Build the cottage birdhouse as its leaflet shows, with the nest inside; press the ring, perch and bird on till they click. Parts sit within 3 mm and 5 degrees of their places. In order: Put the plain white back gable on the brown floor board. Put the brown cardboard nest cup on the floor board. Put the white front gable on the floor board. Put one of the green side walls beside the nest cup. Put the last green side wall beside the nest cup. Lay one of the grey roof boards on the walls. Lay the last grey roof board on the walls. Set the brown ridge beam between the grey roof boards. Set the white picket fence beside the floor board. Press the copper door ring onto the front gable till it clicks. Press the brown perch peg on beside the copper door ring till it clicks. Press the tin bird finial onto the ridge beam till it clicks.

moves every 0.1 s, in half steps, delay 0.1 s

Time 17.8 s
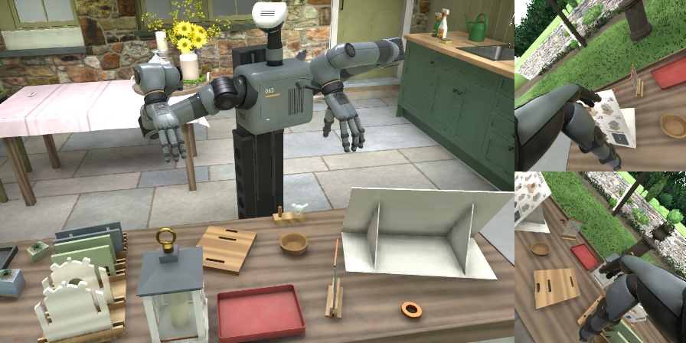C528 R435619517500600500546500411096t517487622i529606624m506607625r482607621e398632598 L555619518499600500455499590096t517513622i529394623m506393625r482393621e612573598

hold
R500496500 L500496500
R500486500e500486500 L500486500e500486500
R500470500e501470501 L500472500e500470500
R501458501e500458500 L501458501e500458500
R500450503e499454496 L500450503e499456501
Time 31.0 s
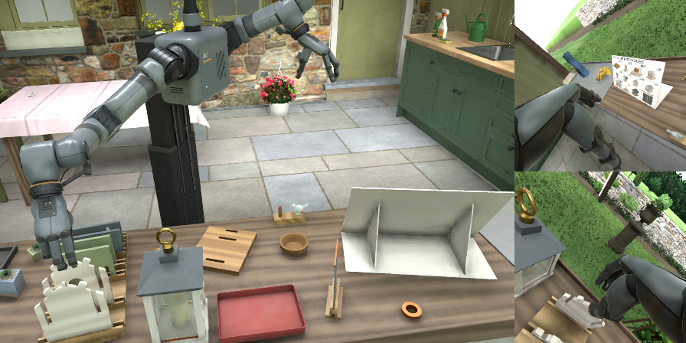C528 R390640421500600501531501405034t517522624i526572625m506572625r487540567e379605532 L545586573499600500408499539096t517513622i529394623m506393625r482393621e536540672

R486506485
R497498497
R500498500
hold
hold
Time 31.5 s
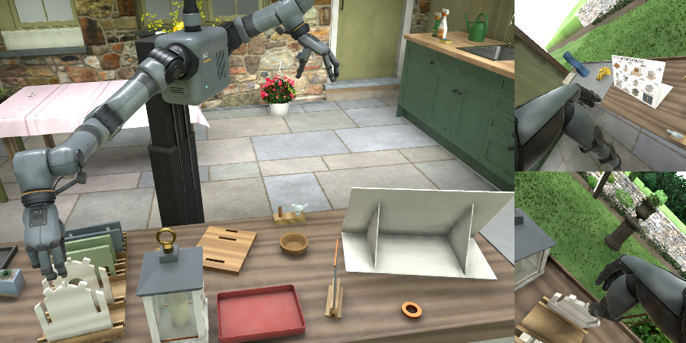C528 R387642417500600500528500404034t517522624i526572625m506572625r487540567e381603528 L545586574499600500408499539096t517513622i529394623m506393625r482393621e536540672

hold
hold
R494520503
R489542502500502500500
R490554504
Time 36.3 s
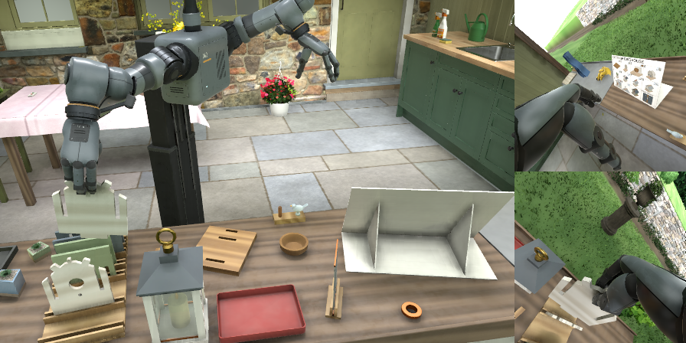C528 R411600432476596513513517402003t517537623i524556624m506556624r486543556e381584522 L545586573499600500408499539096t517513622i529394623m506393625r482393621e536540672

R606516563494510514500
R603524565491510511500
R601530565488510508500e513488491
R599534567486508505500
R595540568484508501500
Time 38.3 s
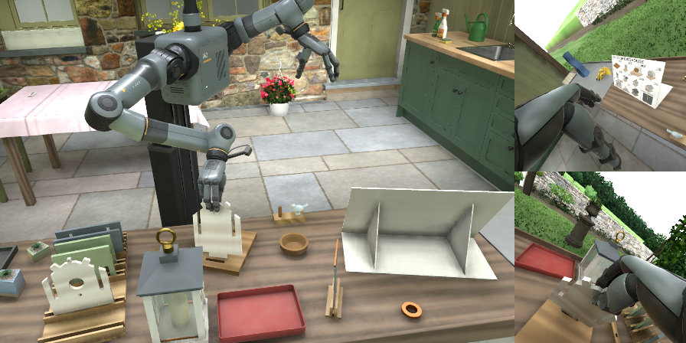C528 R464658496497595470474471408003t517537623i524556624m506556624r486543556e388591519 L545586573499600500408499539096t517513622i529394623m506393625r482393621e536540672

hold
hold
hold
R500504500496500504500
R499508501493498507500
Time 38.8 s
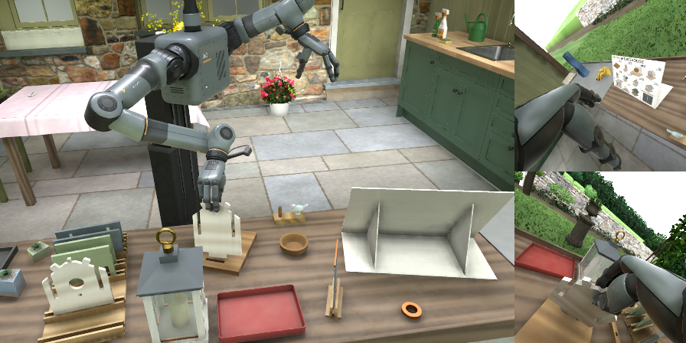C528 R464658496497596471474471408003t517537623i524556624m506556624r486543556e388591520 L545586573499600500408499539096t517513622i529394623m506393625r482393621e536540672

R499508501493498507500
R500504503493498504500
R498504504
R495506507
R494506508
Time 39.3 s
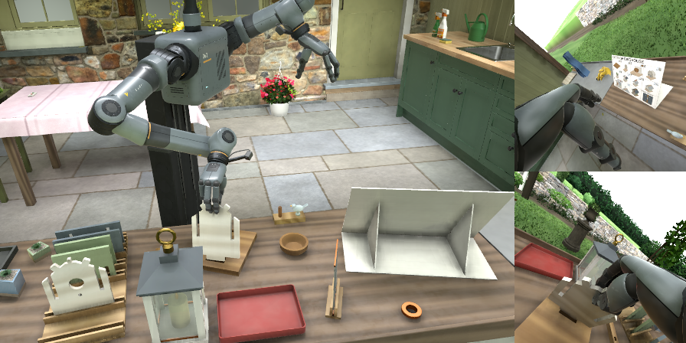C528 R464660496494593465477464410003t517537623i524556624m506556624r486543556e389594519 L545586573499600500408499539096t517513622i529394623m506393625r482393621e536540672

R495506507
R496504504503500500500
R494502500504500499500t506532485
R492500486511502498500e490468495
R490498471520502495500
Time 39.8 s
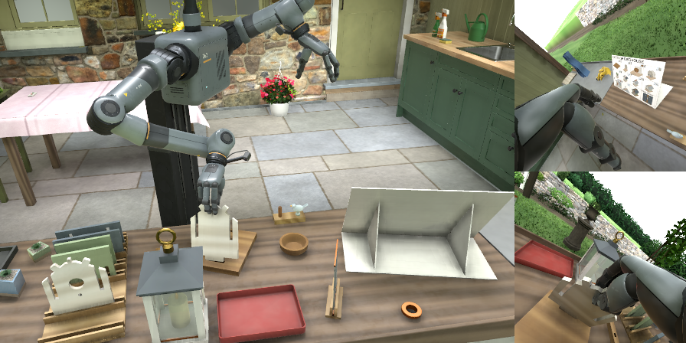C528 R462661497494594466477466409003t517537623i524556624m506556624r486543556e388593520 L545586573499600500408499539096t517513622i529394623m506393625r482393621e536540672

R490496463526500495500
R493500460527500497500
R499504457526500498500
R502506460523500501500
R504506472515500502500e504492496
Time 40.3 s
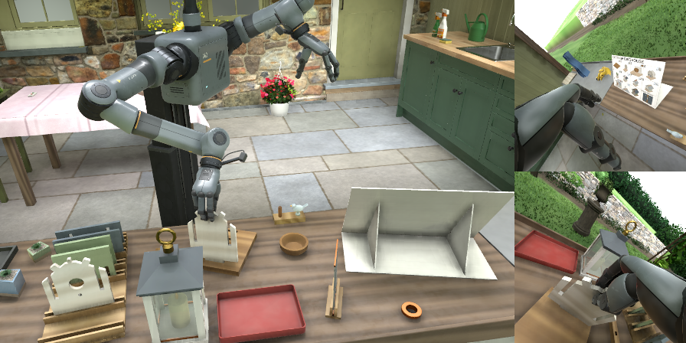C528 R461662488497599488475488404003t517537623i524556624m506556624r486543556e385582519 L545586574499600500408499539096t517513622i529394623m506393625r482393621e536540672

R503506486507500502500e509496495
R502504496
hold
hold
R500504500500500500500
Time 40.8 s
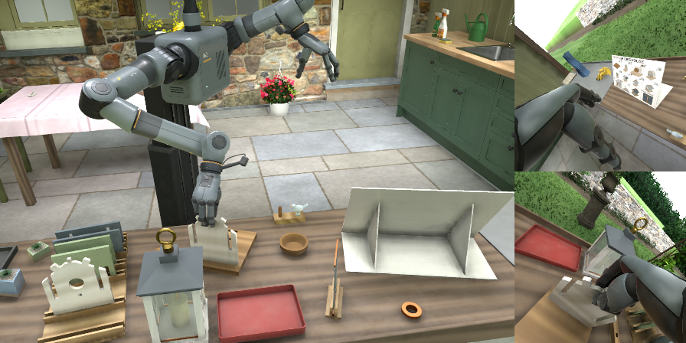C528 R462663485496600496475495403003t517537623i524556624m506555624r486543556e386581519 L545586574499600500408499539096t517513622i529394623m506393625r482393621e536540672

Rt505525490i499487495m500488494
Rt502509497i500495498m500496498
Rt500499500i500501500m500501500
Rt500499500i500501500m500501500
Rt500499500i500502500m500502500
Rt500498500i500502500m500502500
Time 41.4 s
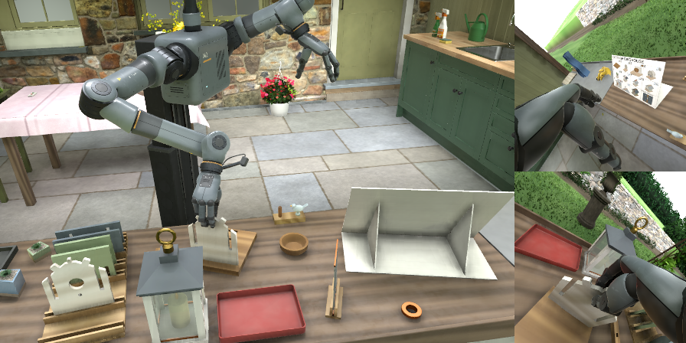C528 R462663485496600496475495403007t517534624i524558625m506557625r486543556e386581519 L545586574499600500408499539096t517513622i529394623m506393625r482393621e536540672

Rt500495500i501506500m500506500r500499502
Rt500494500i501507500m500507500r500499505
Rt500496500i500505500r500498506
Rr500498506
R500496500t500498500i500501500m500502500r500499505
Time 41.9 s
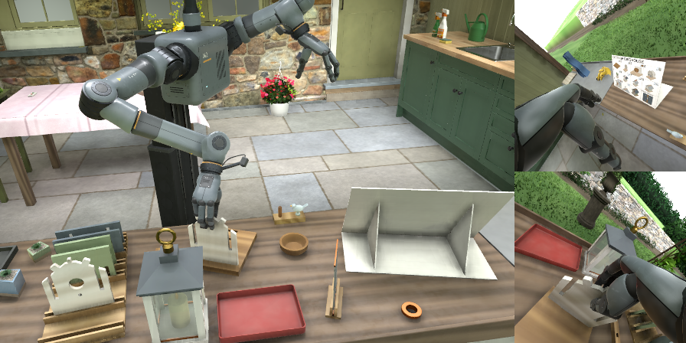C528 R462663485496600496475495403020t517529624i525565625m506565625r487541562e386581519 L545586574499600500408499539096t517513622i529394623m506393625r482393621e536540672

R500478500t500493500i501507500m500507500
R500458500r500500502
R499444501
R503436500t500499500i500501500m500501500r500500501
R523446492499494501500t500498500i500501500m500502500e507480493
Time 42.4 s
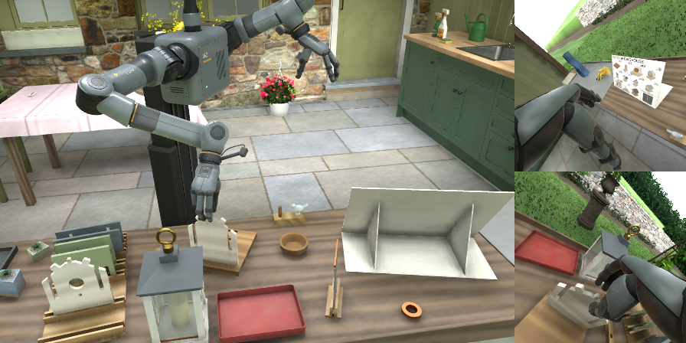C528 R461654485496600496476495403033t517522624i526572625m506572625r487540566e384578520 L545586573499600500408499539096t517513622i529394623m506393625r482393621e536540672

R547466484497488500500e531476480
R568496476496482498500m500501500e554482473
R576524471493480498500e552524474 Le501496499
R582540474492478497500e550568481
R595552486492472497500e553596490
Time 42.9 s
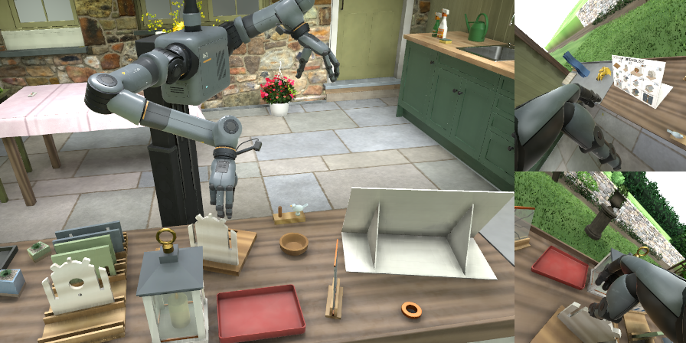C528 R477651479497600491489491401036t517520624i526573625m506573625r487540567e392576515 L546586573499600500408499539096t517513622i529394623m506393625r482393621e536540672

R603560503490466498500e558594495
R603566530489462497500
R594566555487462495500
R576564580489464497500
R561560596490466495500
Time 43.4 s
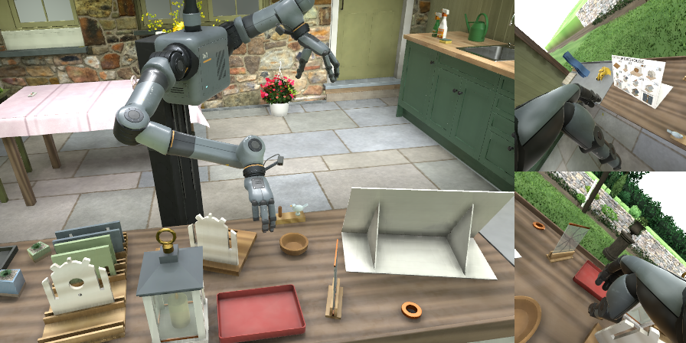C528 R503667486504598482520481404036t517520624i526573625m506573625r487540567e407600515 L546586573499600500408499539096t517513622i529394623m506393625r482393621e536540672

R548554600490468495500e523548519
R536546592492474497500e522540518
R525534572496482498500e516530515
R516522547499488499500
R508510520
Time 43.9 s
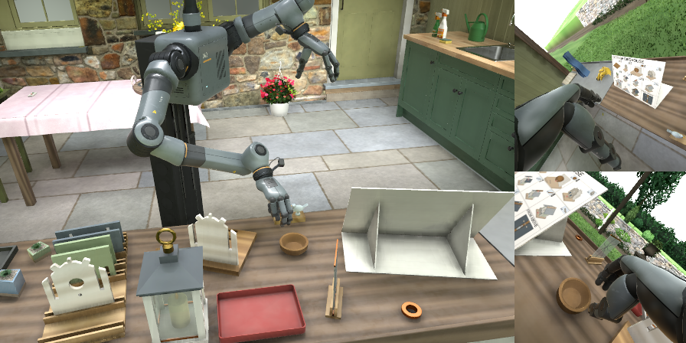C528 R514679508510597476541474413036t517520624i526573625m506573625r487540567e414612520 L545586574499600500408499539096t517513622i529394623m506393625r482393621e536540672

hold
hold
hold
hold
R511516503
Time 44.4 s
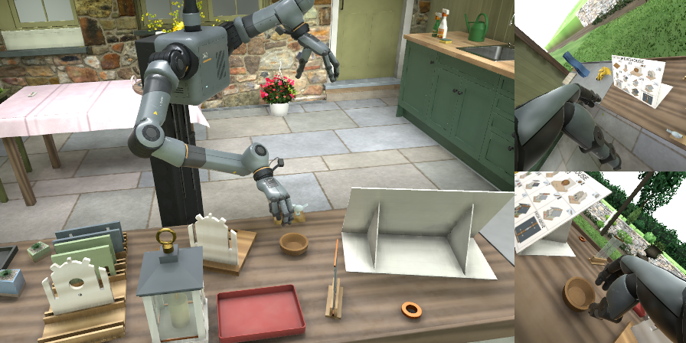C528 R514680510511597477542474413036t517520624i526573625m506573625r487540567e414613520 L545586573499600500408499539096t517513622i529394623m506393625r482393621e536540672

R521534502
R521546502
R515550502500498500500
R507552502
R501548501
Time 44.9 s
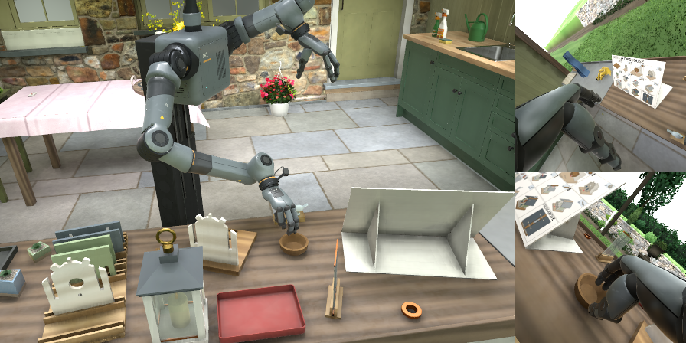C528 R519691510511597477543474413036t517520624i526573625m506573625r487540567e419619524 L546586573499600500408499539096t517513622i529394623m506393625r482393621e536540672

R499538501e510512507
R499528501e508506503
R500516500
hold
hold
